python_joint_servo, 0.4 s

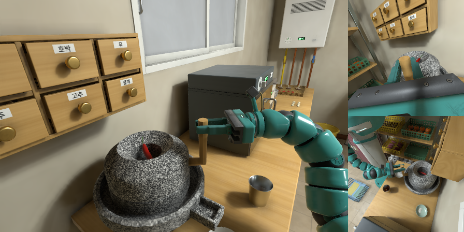R joints -10 13 -21 29 35 -32 144, 569 266 310, 16 99 0, 99 -16 0, 26. Torso joints 553. Camera 151 381 525, 92 -10 -39, -14 -99 -6
arm.servo_j([-0.167, 0.223, -0.370, 0.501, 0.603, -0.556, 2.514])
arm.gripper.move(0.026)
torso.move(0.553)

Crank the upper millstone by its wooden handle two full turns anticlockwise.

arm.servo_j([-0.063, 0.275, -0.338, 0.414, 0.603, -0.464, 2.480])
arm.gripper.move(0.022)
